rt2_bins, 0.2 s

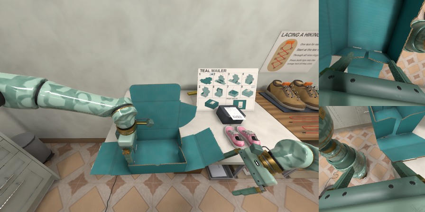R 331 -262 926, 2 70 -72, 100 3 6, 108. L 428 116 948, -1 -1 -100, -100 0 1, 103. Base. Head 0 38. Camera 148 -1 1395, 79 0 -61, 0 -100 0

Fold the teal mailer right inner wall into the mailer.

0 138 143 144 119 100 158 5 128 128 128 128 128 128 15 128 128 128 128 128
